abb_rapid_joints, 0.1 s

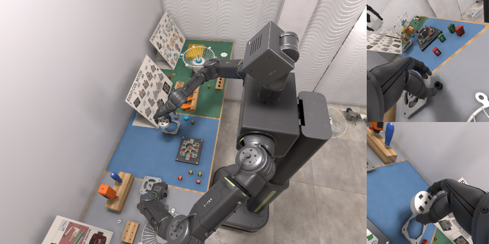R joints 53 37 -69 113 29 -79 60, 511 -81 223, 1 0 -100, 98 17 1, 53, tips 13 6 105, 20 72 105, 5 71 105, -8 36 47, -18 35 43. L joints 59 53 -101 77 128 -42 -95, 444 246 47, 0 -2 -100, 0 100 -2, 32, tips 13 -17 104, 20 -62 105, 5 -61 105, -8 -34 56, -18 -33 50. Torso joints 862. Base. Camera 175 493 1127, 21 -53 -82, -97 -23 -9
T_ROB_R: MoveAbsJ [52.6,36.7,-68.9,113.5,29.3,-78.9,59.9], vmax, fine, tool0;
T_ROB_R: g_MoveTo 53.4;
T_ROB_R: Set_thumb [12.6,5.9,104.5];
T_ROB_R: Set_index [19.7,72.3,105.1];
T_ROB_R: Set_middle [5.0,71.4,105.0];
T_ROB_R: Set_ring [-8.2,36.1,47.2];
T_ROB_R: Set_little [-18.5,34.6,43.2];
T_ROB_L: MoveAbsJ [58.8,52.6,-100.6,76.9,128.1,-42.4,-95.4], vmax, fine, tool0;
T_ROB_L: g_MoveTo 31.8;
T_ROB_L: Set_thumb [12.6,-17.2,104.3];
T_ROB_L: Set_index [19.8,-61.8,105.1];
T_ROB_L: Set_middle [4.9,-61.3,105.5];
T_ROB_L: Set_ring [-8.1,-33.9,55.7];
T_ROB_L: Set_little [-17.8,-33.0,50.2];
Set_torso [861.5];
Set_base [0.0,0.0,0.0];

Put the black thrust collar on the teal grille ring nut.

T_ROB_R: g_MoveTo 38.7;
T_ROB_R: Set_thumb [14.0,25.9,102.5];
T_ROB_R: Set_index [18.8,62.1,104.4];
T_ROB_R: Set_middle [5.1,62.1,103.1];
T_ROB_R: Set_ring [-8.3,35.8,47.3];
T_ROB_R: Set_little [-18.2,34.6,43.3];
T_ROB_L: MoveAbsJ [56.8,51.2,-99.7,74.5,128.5,-42.1,-97.2], vmax, fine, tool0;
T_ROB_L: g_MoveTo 32.0;
T_ROB_L: Set_thumb [12.7,-17.1,104.3];
T_ROB_L: Set_index [19.9,-62.4,105.1];
T_ROB_L: Set_middle [4.9,-61.2,105.5];
T_ROB_L: Set_ring [-8.9,-34.0,55.3];
T_ROB_L: Set_little [-17.5,-32.9,49.4];
Set_base [0.0,0.2,0.0];
